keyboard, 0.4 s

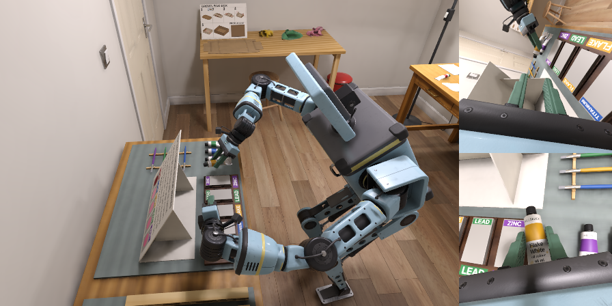R -74 885 1034, -62 74 -24, -35 1 94, 34. L -70 808 726, -6 22 97, 16 96 -21, 28. Base. Camera 972, -1 63 78, 100 1 0

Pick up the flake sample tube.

R> a2 r20 s65 k2 q26 j3 x1
